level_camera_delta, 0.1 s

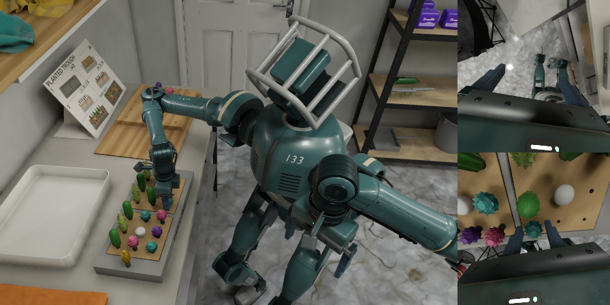R -185 890 766, -1 100 0, 1 0 100, 44. L 182 608 397, 0 100 0, -70 0 71, 110. Base. Camera 960, 1 66 75, 100 -2 0

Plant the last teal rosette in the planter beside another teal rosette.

R499471501500502500500 L500500500 B500500500
